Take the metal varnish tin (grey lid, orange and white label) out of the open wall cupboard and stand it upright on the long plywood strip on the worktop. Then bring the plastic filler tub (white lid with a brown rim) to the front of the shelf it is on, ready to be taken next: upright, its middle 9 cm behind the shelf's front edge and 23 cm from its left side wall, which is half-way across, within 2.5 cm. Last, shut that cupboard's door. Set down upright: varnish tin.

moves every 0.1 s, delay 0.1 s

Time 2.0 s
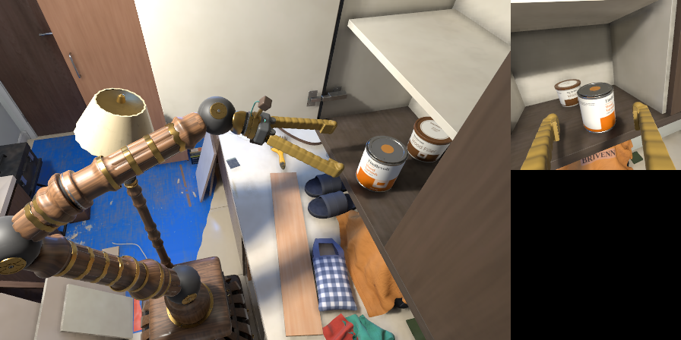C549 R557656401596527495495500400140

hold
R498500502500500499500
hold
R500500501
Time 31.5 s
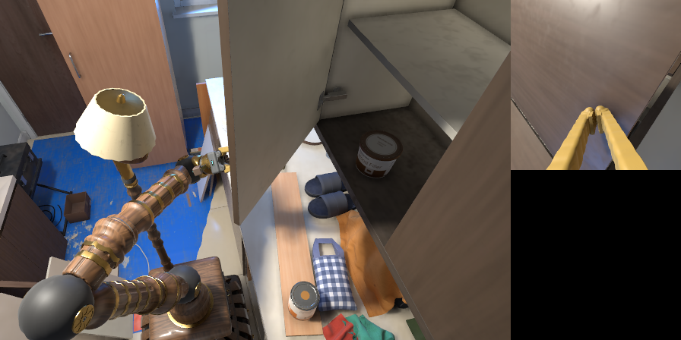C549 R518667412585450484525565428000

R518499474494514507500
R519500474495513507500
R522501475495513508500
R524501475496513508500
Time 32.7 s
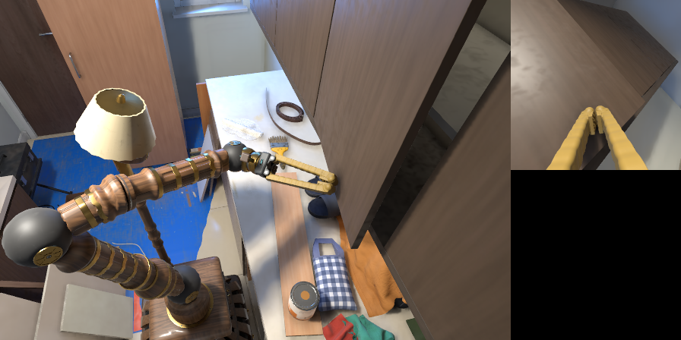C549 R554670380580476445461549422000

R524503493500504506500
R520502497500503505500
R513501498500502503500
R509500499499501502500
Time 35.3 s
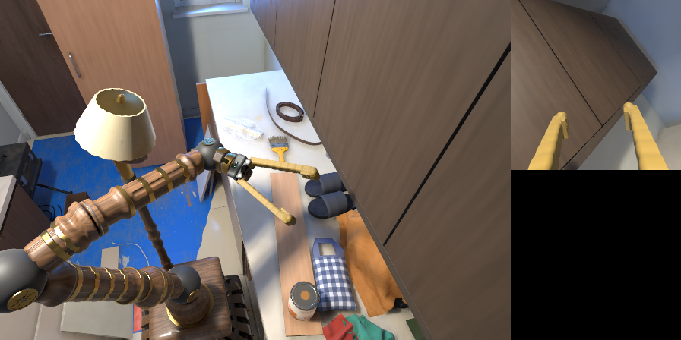C549 R533667367579484441452544424112

hold
hold
hold
hold
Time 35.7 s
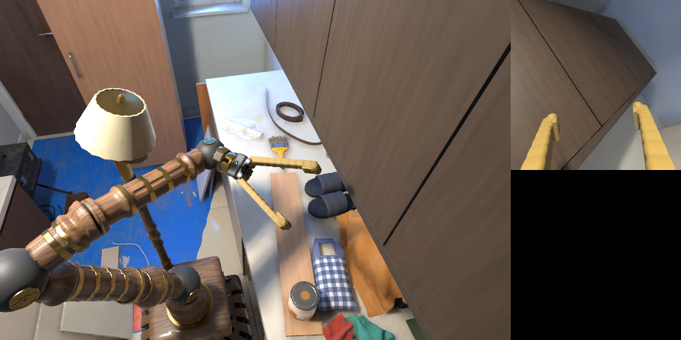C549 R533667368578484440451544425140

hold
hold
hold
hold
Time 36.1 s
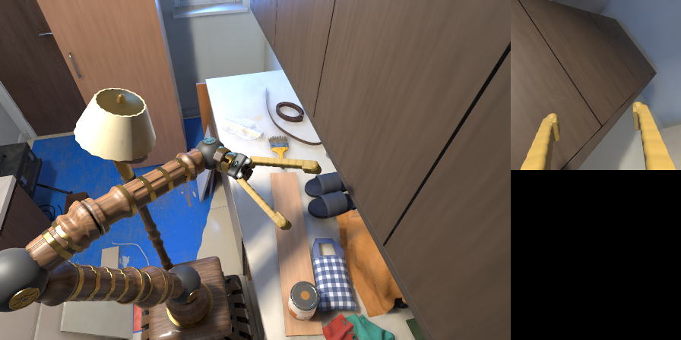C549 R533667368578484440451544425140

hold
hold
hold
hold
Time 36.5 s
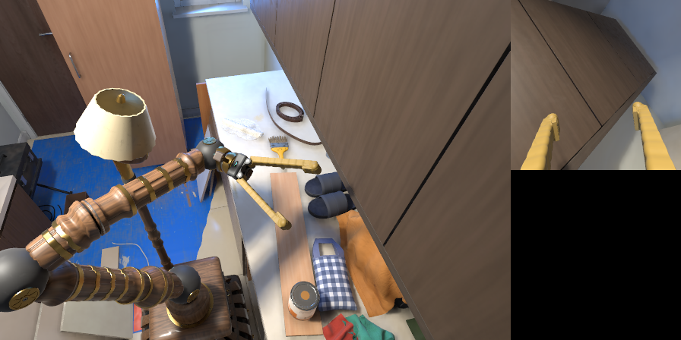C549 R533667368578484440451544425140

done
